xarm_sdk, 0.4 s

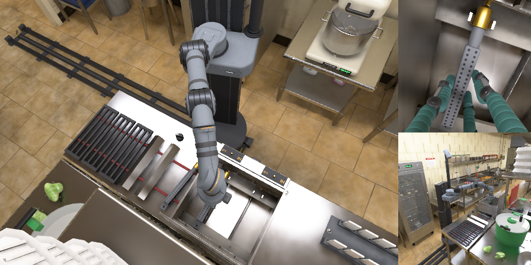R 686 154 985, 0 0 -100, -68 73 0, 38. Base. Camera 904 242 2072, -41 -18 -89, -26 96 -8
arm.set_servo_cartesian([685.5, 153.7, 984.7, -180.0, -0.3, -136.9])
arm.set_gripper_position(255)
base.move(0.0, 0.0, 0.0)

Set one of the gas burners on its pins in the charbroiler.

arm.set_servo_cartesian([684.8, 153.6, 980.3, -180.3, -0.6, -136.9])
arm.set_gripper_position(196)
